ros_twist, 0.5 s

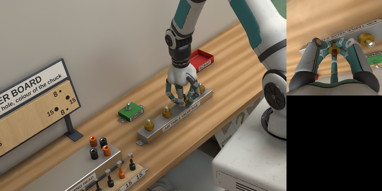R 521 -202 50, 0 0 -100, 99 10 0, 26, tips 0 -21 146, 20 -6 146, 13 17 146, -12 17 146, -19 -6 146. Camera -255 879 1065, 54 -60 -59, -80 -59 -12

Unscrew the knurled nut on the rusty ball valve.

twist: {linear: {x: 0.000, y: 0.000, z: 0.002}, angular: {x: 0.00, y: 0.00, z: 2.00}}
gripper: {position: 0.011}
thumb: {thumb_x: 0.000, thumb_y: 0.000, thumb_z: 0.000}
index: {index_x: 0.000, index_y: 0.000, index_z: 0.000}
middle: {middle_x: 0.000, middle_y: 0.000, middle_z: 0.000}
ring: {ring_x: 0.000, ring_y: 0.000, ring_z: 0.000}
little: {little_x: 0.000, little_y: 0.000, little_z: 0.000}
